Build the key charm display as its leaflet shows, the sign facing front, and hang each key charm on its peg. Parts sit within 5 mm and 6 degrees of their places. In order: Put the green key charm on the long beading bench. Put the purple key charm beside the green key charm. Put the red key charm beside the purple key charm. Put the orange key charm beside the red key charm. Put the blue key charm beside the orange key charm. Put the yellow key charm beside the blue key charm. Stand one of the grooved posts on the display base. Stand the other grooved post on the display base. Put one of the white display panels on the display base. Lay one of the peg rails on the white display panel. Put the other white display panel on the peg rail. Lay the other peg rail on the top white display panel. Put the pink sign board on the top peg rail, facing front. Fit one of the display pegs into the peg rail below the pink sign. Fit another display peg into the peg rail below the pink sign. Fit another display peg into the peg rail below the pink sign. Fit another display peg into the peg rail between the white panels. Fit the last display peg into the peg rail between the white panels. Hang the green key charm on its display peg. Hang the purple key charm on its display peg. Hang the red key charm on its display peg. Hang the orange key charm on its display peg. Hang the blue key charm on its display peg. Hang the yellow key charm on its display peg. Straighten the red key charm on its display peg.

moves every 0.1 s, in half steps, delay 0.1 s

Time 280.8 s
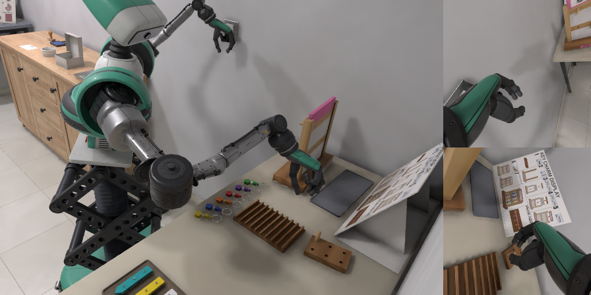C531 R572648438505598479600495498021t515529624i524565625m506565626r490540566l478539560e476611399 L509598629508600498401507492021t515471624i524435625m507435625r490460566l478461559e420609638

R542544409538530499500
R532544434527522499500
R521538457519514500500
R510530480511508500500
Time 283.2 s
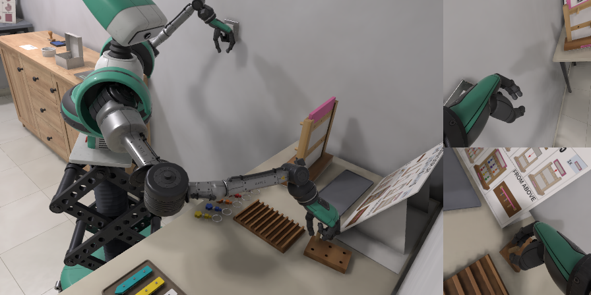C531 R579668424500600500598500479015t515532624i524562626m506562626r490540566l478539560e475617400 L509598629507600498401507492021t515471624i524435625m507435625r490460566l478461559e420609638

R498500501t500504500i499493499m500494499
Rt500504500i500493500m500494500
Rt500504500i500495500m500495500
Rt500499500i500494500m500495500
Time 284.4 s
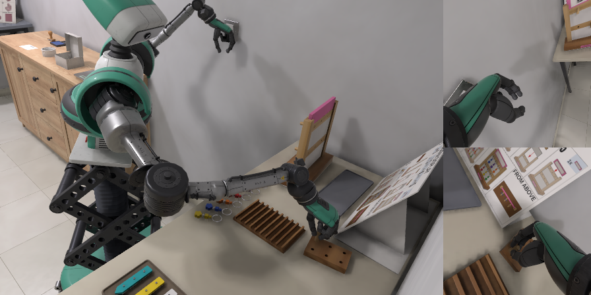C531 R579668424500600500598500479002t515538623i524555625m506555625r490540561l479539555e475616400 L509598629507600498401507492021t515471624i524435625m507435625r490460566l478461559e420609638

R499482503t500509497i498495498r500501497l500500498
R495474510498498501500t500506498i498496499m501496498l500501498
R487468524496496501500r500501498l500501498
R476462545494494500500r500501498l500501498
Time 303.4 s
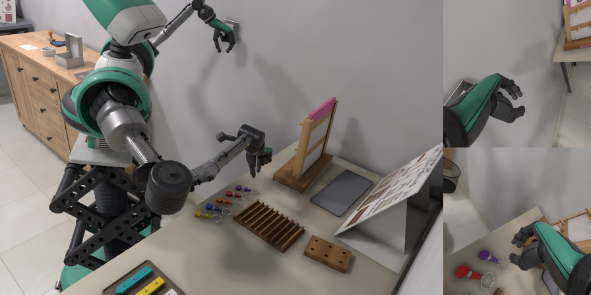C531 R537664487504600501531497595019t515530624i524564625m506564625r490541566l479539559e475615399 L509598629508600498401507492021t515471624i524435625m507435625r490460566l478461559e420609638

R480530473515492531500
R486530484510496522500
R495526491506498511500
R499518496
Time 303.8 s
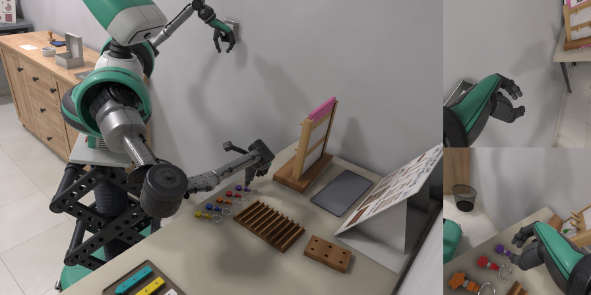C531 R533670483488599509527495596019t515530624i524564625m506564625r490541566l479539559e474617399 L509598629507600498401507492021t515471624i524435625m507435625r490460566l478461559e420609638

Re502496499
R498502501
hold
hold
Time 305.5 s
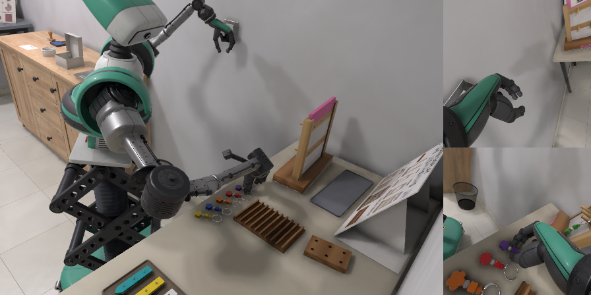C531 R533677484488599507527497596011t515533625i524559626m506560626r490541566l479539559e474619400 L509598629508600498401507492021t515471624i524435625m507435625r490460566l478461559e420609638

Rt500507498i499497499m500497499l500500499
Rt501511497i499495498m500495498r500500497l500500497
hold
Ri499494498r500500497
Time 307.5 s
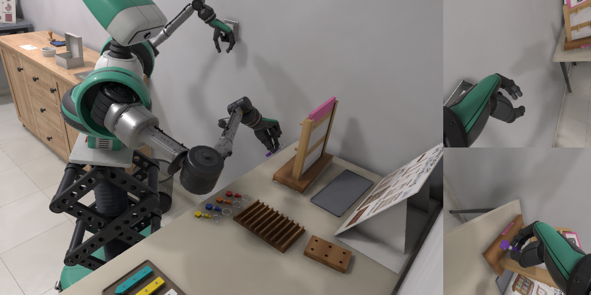C531 R559647511559572464547505588006t515536624i524558625m506558625r490543556l478541551e496617426 L509598629507600498401507492021t515471624i524435625m507435625r490460566l478461559e420609638

R552454564472512446500
R554454562472512446500
R555458553474512450500
R553464541476510457500
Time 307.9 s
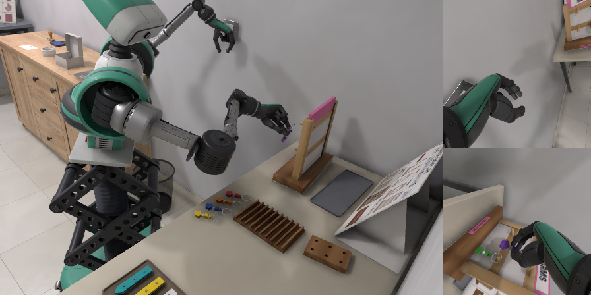C531 R570637523575539447557502582006t515536624i524558625m506558625r490543556l478541551e503616445 L509598629507600498401507492021t515471624i524435625m507435625r490460566l478461559e420609638

R549474523482506468500
R541482507488504479500e507486527
R530492496493502487500
R519496493
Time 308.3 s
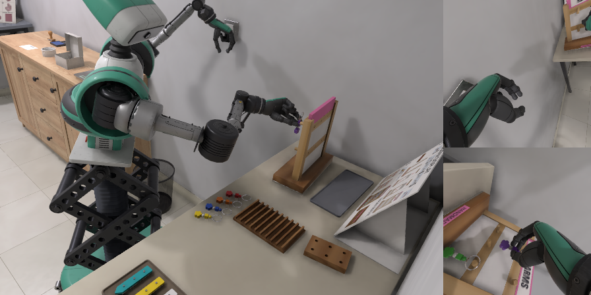C531 R578632525578521441560499580006t515536624i524558625m506558625r490543556l478541551e504614453 L509598629507600498401507492021t515471624i524435625m507435625r490460566l478461559e420609638

R511500494
hold
hold
hold
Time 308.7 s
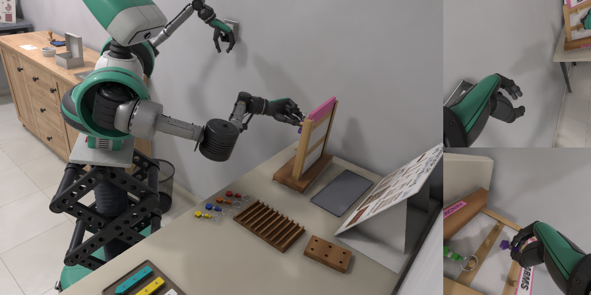C531 R580632525579521442560499580006t515536624i524558625m506558625r490543556l478541551e504613452 L509598629508600498401507492021t515471624i524435625m507435625r490460566l478461559e420609638

R503500497499498498500
R506502494501496496500
R514502486500494494500
R519502481500494494500
R522502479
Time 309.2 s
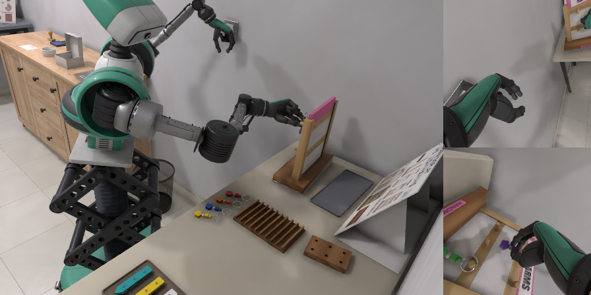C531 R582632523581518444557497582006t515536624i524558625m506558625r490543556l478541551e504614449 L509598629507600498401507492021t515471624i524435625m507435625r490460566l478461559e420609638

R523502481499498496500
R518504485
R512508492497500497500
R507508495t502512496m499493497
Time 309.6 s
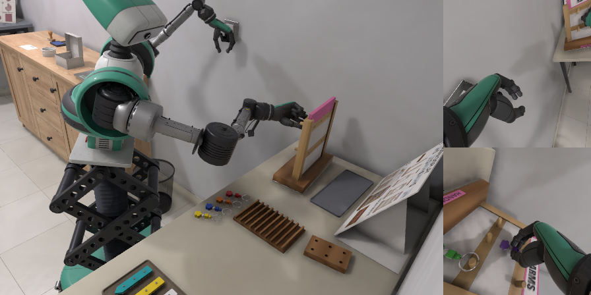C531 R586633520582516445556497583006t515536624i524558625m506558625r490543556l478541551e504614448 L509598629507600498401507492021t515471624i524435625m507435625r490460566l478461559e420609638

R503506497499500498500
hold
hold
hold
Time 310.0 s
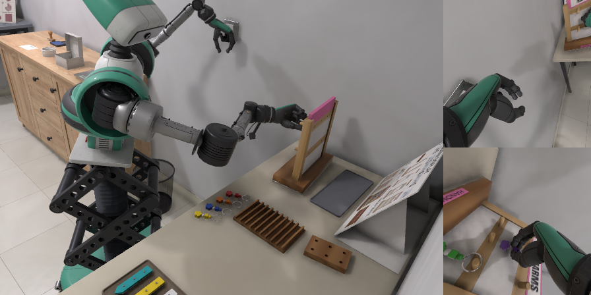C531 R587634519582514445556497583006t515536624i524558625m506558625r490543556l478541551e503614448 L509598629508600498401507492021t515471624i524435625m507435625r490460566l478461559e420609638

Rt501506499i499497499m500497499
Rt501500500i500500501m500499500
Rt500499500i500501500m500501500
Rt500499500i500502500m500502500
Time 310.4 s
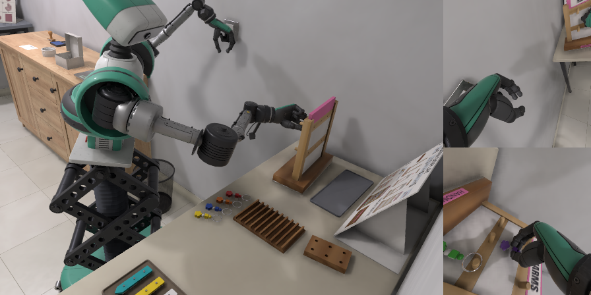C531 R587634519582514445556497583008t515535624i524558626m506558625r490543556l478541551e503614448 L509598629507600498401507492021t515471624i524435625m507435625r490460566l478461559e420609638

Rt500499499i500502499m500503499
Rt500498500i500503500m500503500
Rt500497500i500503500m500503500
Rt500497500i500503500r500499502l500499502
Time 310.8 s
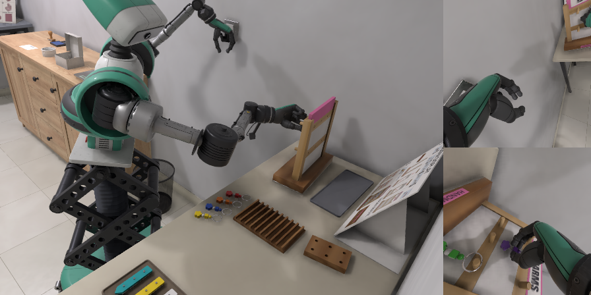C531 R587634519582515445556497583013t514533624i524561625m506562624r490543556l478541551e503615448 L509598629507600498401507492021t515471624i524435625m507435625r490460566l478461559e420609638

Rr500498506l500499503
Rt501498500r500499504
R498498501m501501500r501497504l501499505
R495498504i499501500r501498504
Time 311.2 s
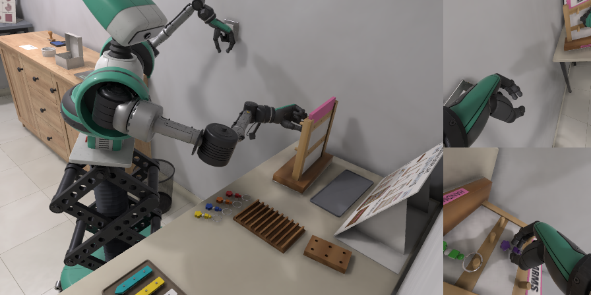C531 R587634519582515445556497583018t515530624i524563625m506563625r490541560l478540554e503615448 L509598629507600498401507492021t515471624i524435625m507435625r490460566l478461559e420609638

R488496508l501499504
R477496514r500500502
R468494518r500501501l500500502
R458490519499500504500r499501501
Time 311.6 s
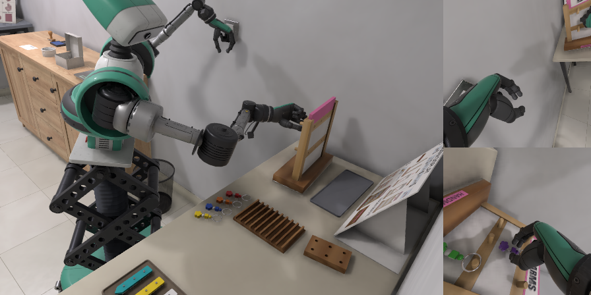C531 R584634521582515445556497583019t515530624i523564625m507564625r491539564l479539559e503615448 L509598629507600498401507492021t515471624i524435625m507435625r490460566l478461559e420609638

R448486508501502510500r500501501e502492493
R437480490503502520500r500500501e500486477
R427476467505504532500r500500501e497484456
R416468443507506544500e492482441
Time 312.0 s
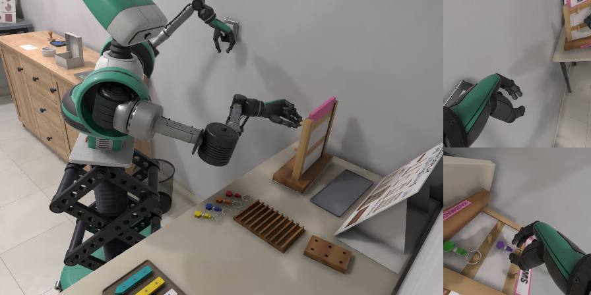C531 R572631521580523445557501582019t515530624i523564625m507564625r490540565l479539560e503613444 L509598629507600498401507492021t515471624i524435625m507435625r490460566l478461559e420609638

R410468426510508554500e487482433
R407470416512508557500e481482428
R406482414513506561500e476488426
R409494416516504562500
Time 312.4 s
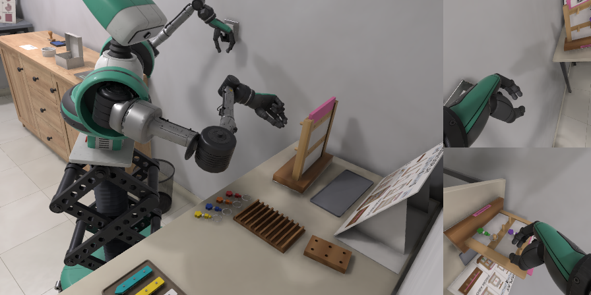C531 R554626507564553445556516581019t515530624i523564625m507564625r490540566l479539560e500610429 L509598629507600498401507492021t515471624i524435625m507435625r490460566l478461559e420609638

R412506421521502560500
R416516424525500559500
R417526428529496558500
R422532430533496556500
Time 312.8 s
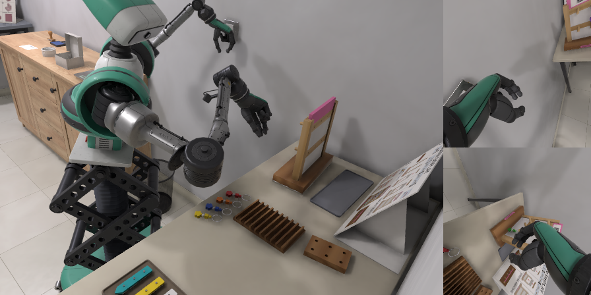C531 R535629491537581455547525585019t515530624i523564625m507564625r490540566l479539560e490612412 L509598629507600498401507492021t515471624i524435625m507435625r490460566l478461559e420609638

R432540435536494553500
R448550442538492548500
R468566452540492541500
R488584460540492535500
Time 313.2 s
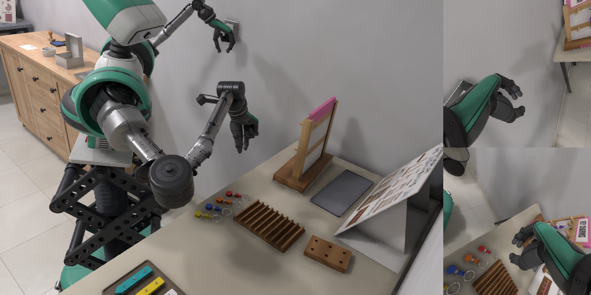C531 R522639480508597479533518593019t515530624i523564625m507564625r490540566l479539560e471611396 L509598629508600498401507492021t515471624i524435625m507435625r490460566l478461559e420609638

R508600468537494527500
R519608476533494520500
R523602486526496514500e487522500
R516584492518496509500
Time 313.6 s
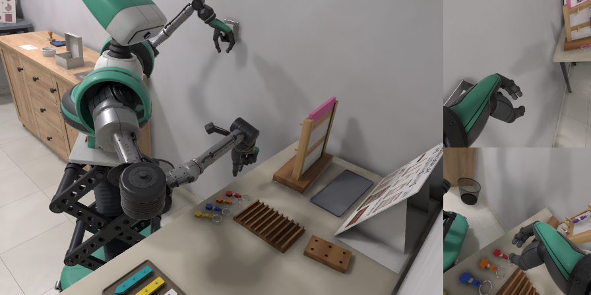C531 R523659475491600503527500596019t515530624i523564625m507564625r490540566l479539560e463614392 L509598629508600498401507492021t515471624i524435625m507435625r490460566l478461559e420609638

R511560494510498505500
R503536497
R500518500
hold
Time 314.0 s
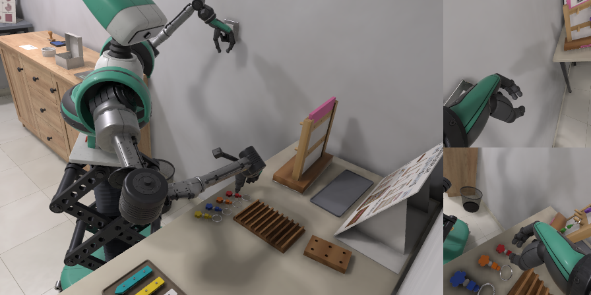C531 R525670474487599509526495597019t515530624i523564625m507564625r490540566l479539560e463617393 L509598629507600498401507492021t515471624i524435625m507435625r490460566l478461559e420609638

hold
hold
hold
R502506499
R502514499
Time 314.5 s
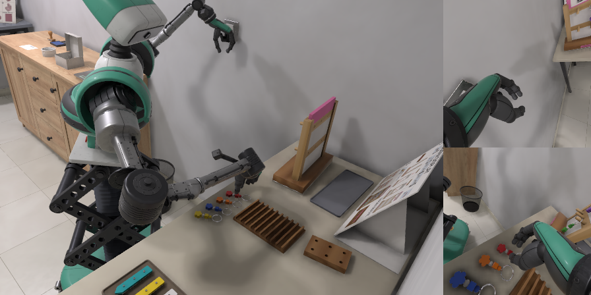C531 R525670475487599509526495597019t515530624i523564625m507564625r490540566l479539560e463617393 L509598629507600498401507492021t515471624i524435625m507435625r490460566l478461559e420609638

R500526500497500499500
R500530500
R500526500498500501500
R500516500
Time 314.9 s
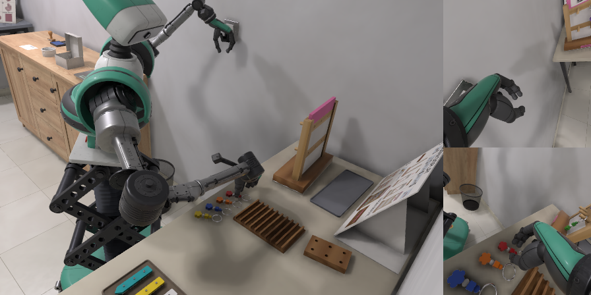C531 R525676474488599508526496597019t515530624i523564625m507564625r490540566l479539560e464619394 L509598629507600498401507492021t515471624i524435625m507435625r490460566l478461559e420609638

hold
hold
hold
Rt500504500i500496500m500496500
hold
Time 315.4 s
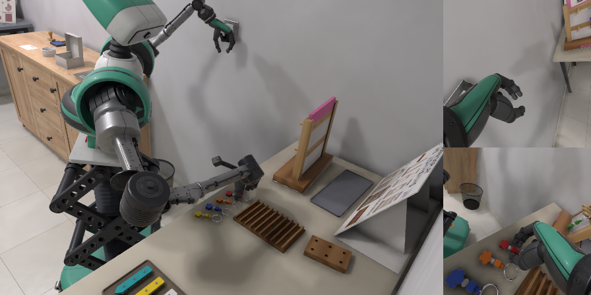C531 R525677475487599507526496597019t515530624i523564625m507564625r490540566l479539560e464620394 L509598629507600498401507492021t515471624i524435625m507435625r490460566l478461559e420609638

Ri500496500
Rt500503500i500496500m500496500
Rt500503500i500496500m500496500
Rt500503500
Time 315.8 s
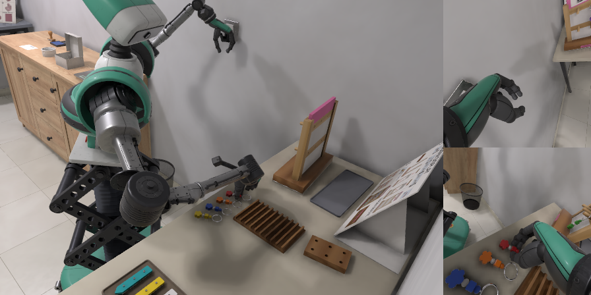C531 R525677475487599507526496597010t515534624i523559625m507559625r490540566l479539560e464620394 L509598629507600498401507492021t515471624i524435625m507435625r490460566l478461559e420609638

Rt500502499i500499499m499500500
Rt500508497i499497498m499498498r500500498l500500498
Rt501513496i499495498m499496498r500500497l501500497
Rt501513496i499494498m500495498
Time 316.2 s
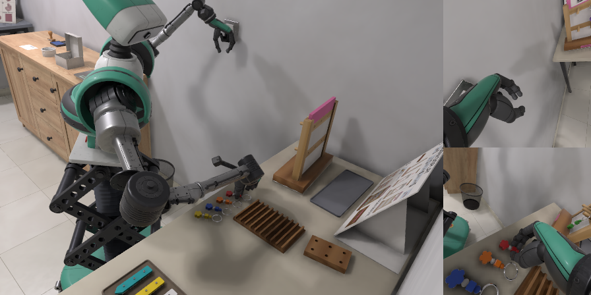C531 R525677474487599507526496597007t515536624i523558625m506558624r490540564l479539558e464620394 L509598629507600498401507492021t515471624i524435625m507435625r490460566l478461559e420609638

Rm500495498r500500497l501501497
Ri499492497m500494497r500500497
Rl500500498
R500496500i499493498m500494498r500500497l500500498
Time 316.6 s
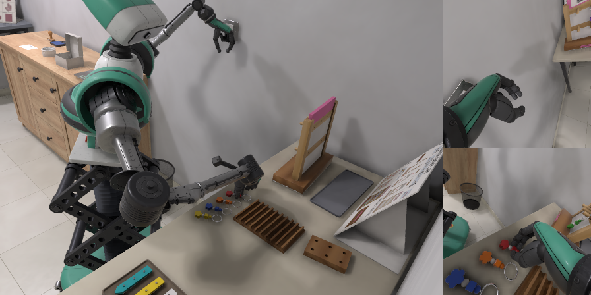C531 R525677474487599507526496597007t515536624i524558625m506558624r490540561l479540555e464620394 L509598629507600498401507492021t515471624i524435625m507435625r490460566l478461559e420609638

R500490500499500498500
R503484503r500501497l500501498
R511478513495502493500
R521474529493504486500l500501498
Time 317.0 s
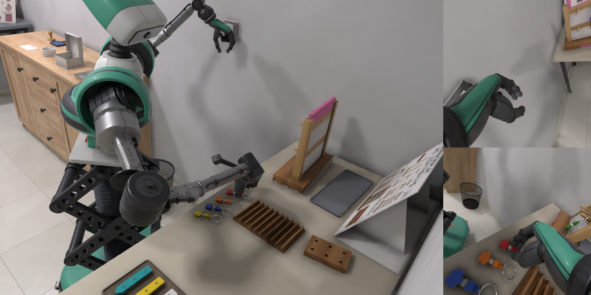C531 R526674475489599506526497596007t515536624i524558625m507558625r490541558l479541553e464619394 L509598629507600498401507492021t515471624i524435625m507435625r490460566l478461559e420609638

R536474547487506475500
R551476565481508464500r499501499l500501498
R562478580476510456500
R570480590474512450500
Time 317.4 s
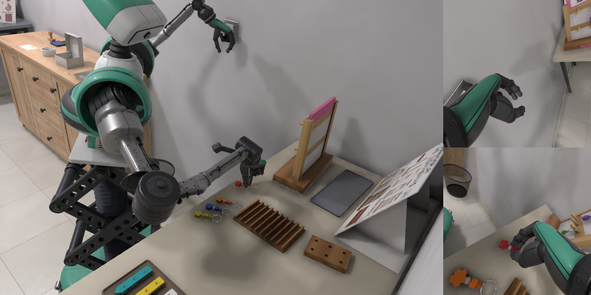C531 R536670487512599494531502595007t515536624i524558625m507558625r490541557l478542551e472623401 L509598629507600498401507492021t515471624i524435625m507435625r490460566l478461559e420609638

R574480595475514447500r500502499
R575480597474514445500
R576482594472514446500
R576484596472514446500
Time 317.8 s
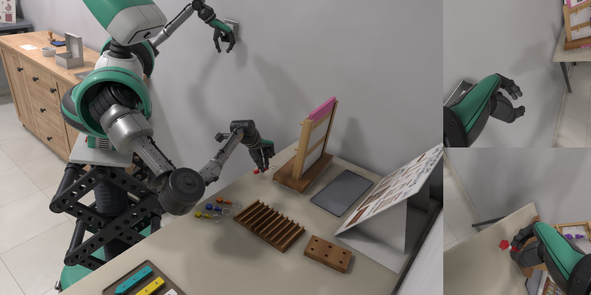C531 R552666505544586475542506591007t515536624i524558625m507558625r490543556l478542551e485631420 L509598629507600498401507492021t515471624i524435625m507435625r490460566l478461559e420609638

R576484596472512446500e553516619
R576484596472512446500e546508624
R576484594472512446500e537502627
R575488592472512446500e525496631
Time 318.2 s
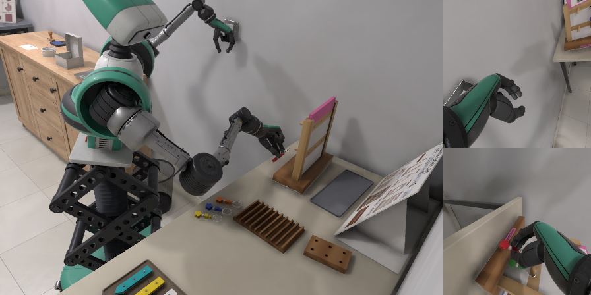C531 R568662523567560456552505585007t515536624i524558625m507558625r490543556l478542550e495634445 L509598629507600498401507492021t515471624i524435625m507435625r490460566l478461559e420609638

R573488580476510449500
R569488563479508459500
R560492538485506469500
R549494519490504478500
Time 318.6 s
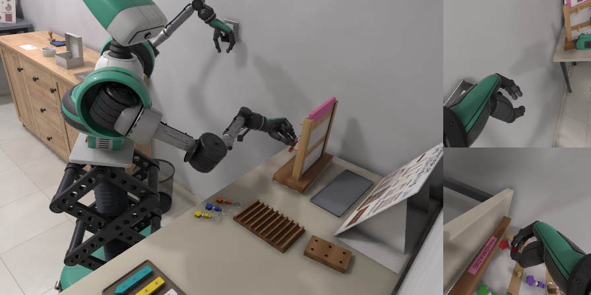C531 R583658537576532444559501581007t515536624i524558625m507558625r490543556l478542550e496631468 L509598629507600498401507492021t515471624i524435625m507435625r490460566l478461559e420609638

R533498503493502487500
R520500495
R510502492
hold
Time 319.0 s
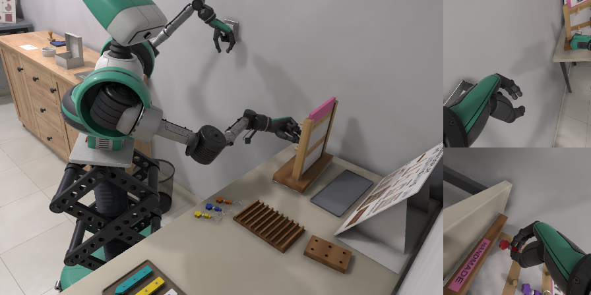C531 R587658537577526442560500580007t515536624i524558625m507558625r490543556l478542550e496630472 L509598629507600498401507492021t515471624i524435625m507435625r490460566l478461559e420609638

hold
R500500500
Rt502511497i498493498m499494497
hold
hold
